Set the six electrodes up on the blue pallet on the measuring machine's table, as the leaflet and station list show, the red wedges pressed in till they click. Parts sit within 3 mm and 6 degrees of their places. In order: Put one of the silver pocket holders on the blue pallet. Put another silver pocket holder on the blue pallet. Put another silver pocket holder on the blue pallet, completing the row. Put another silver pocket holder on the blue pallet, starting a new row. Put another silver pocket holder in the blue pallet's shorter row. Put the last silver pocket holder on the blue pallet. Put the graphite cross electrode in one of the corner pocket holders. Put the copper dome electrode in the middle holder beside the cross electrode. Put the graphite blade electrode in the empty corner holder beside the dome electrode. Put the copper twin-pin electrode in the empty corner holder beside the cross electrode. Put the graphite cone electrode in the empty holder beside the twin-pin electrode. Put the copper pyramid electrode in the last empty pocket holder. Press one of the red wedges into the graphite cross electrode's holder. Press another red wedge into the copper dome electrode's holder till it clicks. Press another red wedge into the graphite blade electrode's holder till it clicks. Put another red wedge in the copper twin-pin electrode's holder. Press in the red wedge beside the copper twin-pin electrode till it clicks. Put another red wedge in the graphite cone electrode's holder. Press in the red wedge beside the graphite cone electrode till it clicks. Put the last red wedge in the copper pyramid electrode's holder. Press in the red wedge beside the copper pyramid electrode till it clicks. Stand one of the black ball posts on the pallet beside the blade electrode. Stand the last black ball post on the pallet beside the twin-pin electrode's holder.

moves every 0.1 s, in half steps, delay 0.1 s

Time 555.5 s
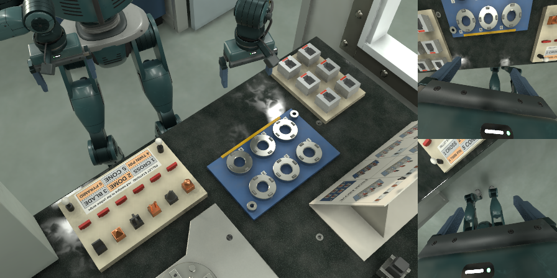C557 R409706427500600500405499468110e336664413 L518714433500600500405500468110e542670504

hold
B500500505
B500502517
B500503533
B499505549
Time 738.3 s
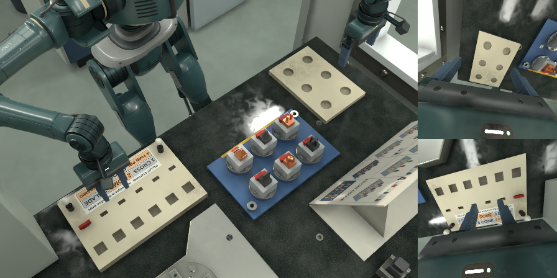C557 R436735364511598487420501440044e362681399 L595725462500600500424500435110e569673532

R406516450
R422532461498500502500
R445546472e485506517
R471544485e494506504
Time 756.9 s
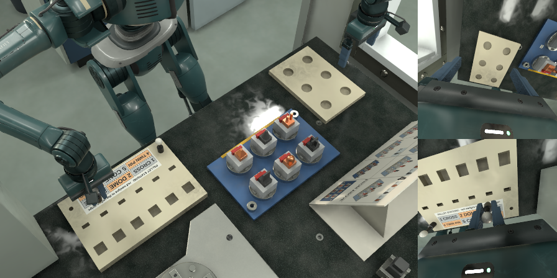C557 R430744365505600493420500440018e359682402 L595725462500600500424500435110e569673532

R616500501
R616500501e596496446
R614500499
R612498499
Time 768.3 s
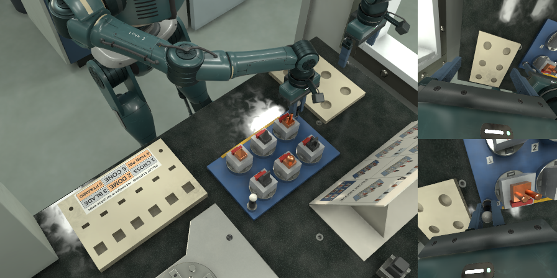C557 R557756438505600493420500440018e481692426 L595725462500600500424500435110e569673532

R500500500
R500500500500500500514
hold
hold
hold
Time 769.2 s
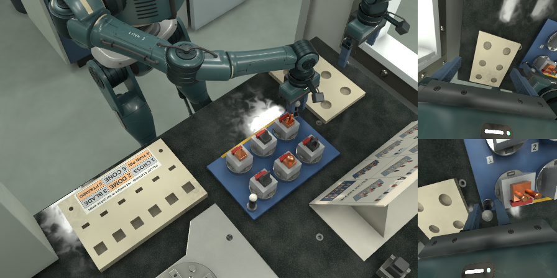C557 R557754438505600493420500440032e481691426 L595725462500600500424500435110e569673532

R500406498
R486400493
R465410487500500500540
R441426475498500498540
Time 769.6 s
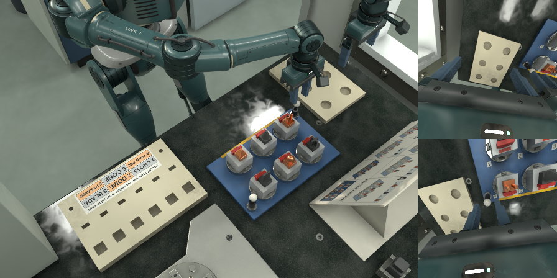C557 R556737438505600493420500440032e480682423 L595725462500600500424500435110e569673532

R421442467494500496540
R408454464494500496540
R406458462496500496540
R412464466496500498540
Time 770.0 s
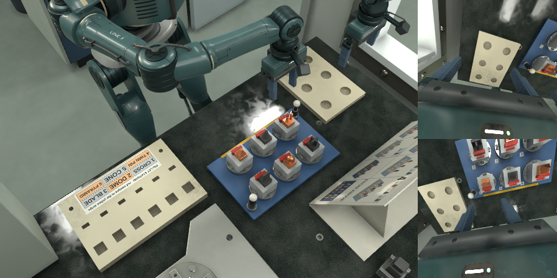C557 R540723432508599489420500440064e467673406 L595725462500600500424500436110e569673532

R423468469496500498537
R441476479
R463486486498502500500
R484496493
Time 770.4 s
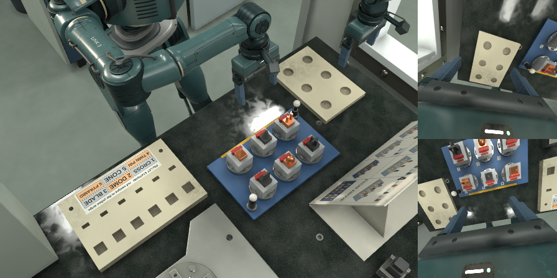C557 R524716426511599487420501439100e453669395 L595725462500600500424500435110e569673532

R496500498
hold
hold
hold
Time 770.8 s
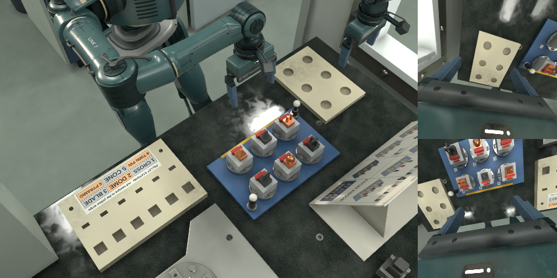C557 R522716425510598486420500440110e451669394 L595725462500600500424500435110e569673532

R500500500
hold
hold
hold
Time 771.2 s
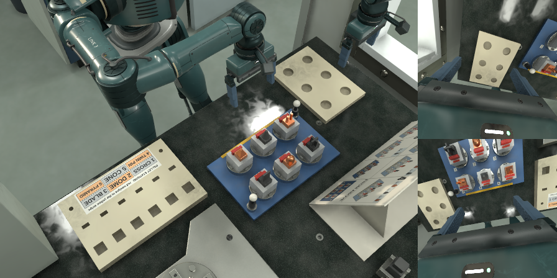C557 R522716425510598486420500440110e451669394 L595725462500600500424500435110e569673532

hold
hold
hold
hold
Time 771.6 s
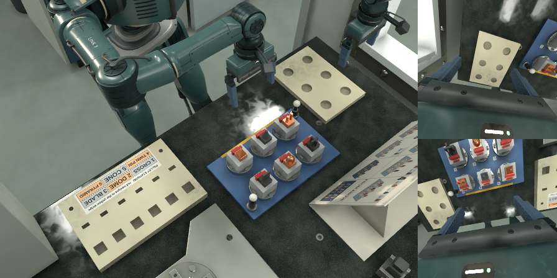C557 R522716425510598486420500440110e451669394 L595725462500600500424500435110e569673532

done
